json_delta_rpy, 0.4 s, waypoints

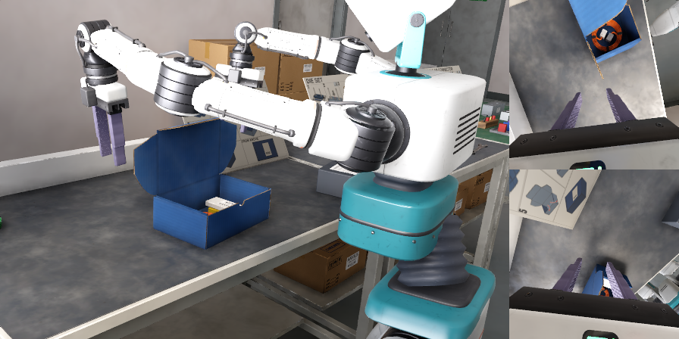R 592 -147 997, 1 14 -99, -97 -23 -4, 60. L 603 285 997, -1 -14 -99, -96 29 -3, 60. Base. Camera -281 1076 1350, 52 -80 -30, -83 -56 7

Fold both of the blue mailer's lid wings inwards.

{"right": {"position": {"x": -0.4, "y": 13.4, "z": -0.2}, "rotation": {"roll": 0.0, "pitch": 0.0, "yaw": -0.5}}, "left": {"position": {"x": 3.2, "y": -13.8, "z": -0.2}, "rotation": {"roll": 0.0, "pitch": -0.1, "yaw": -0.2}}}
